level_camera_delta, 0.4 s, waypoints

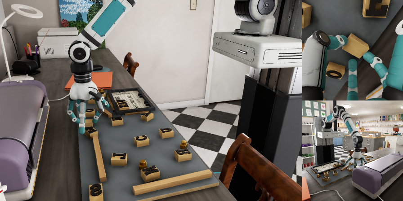R -234 402 807, 1 100 1, -98 1 21, 41, tips 0 -28 147, 110 -36 132, 17 24 147, -17 23 146, -109 -36 132. Base. Camera 436, 0 37 93, 100 -1 0

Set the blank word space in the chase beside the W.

R501470501500500500495t500502499i495502505m498497499r501499500l504502504
